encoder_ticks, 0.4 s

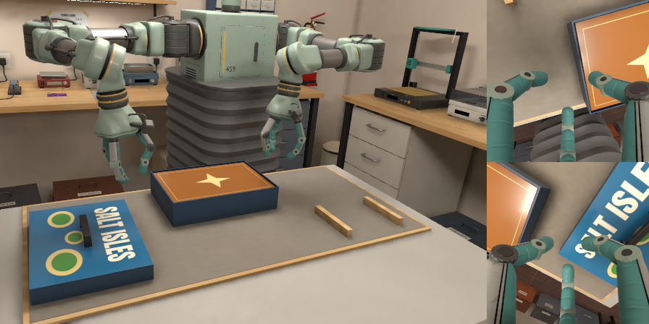R joints 92 83 -94 99 -114 101 -97, 403 -492 142, 3 15 -99, -15 -98 -15, 42, tips 0 -29 147, 25 14 147, -25 14 147. L joints 90 5 -92 100 -122 96 -16, 423 -94 136, 2 -14 -99, 14 -98 14, 59, tips 0 38 147, 32 -19 147, -33 -19 147. Torso joints 412. Base. Camera 1226 -780 501, -76 55 -36, 56 82 6
3097,2989,979,3178,753,3199,950,42,0,-29,147,25,14,147,-25,14,147,3066,2109,1001,3187,660,3138,1867,59,0,38,147,32,-19,147,-33,-19,147,412,0,0,2048

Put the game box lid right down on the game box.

3094,2896,923,2893,708,3182,773,33,0,-25,145,19,12,145,-19,11,145,3074,2104,980,3136,651,3201,1989,59,0,38,147,33,-18,147,-33,-19,147,411,0,0,2048
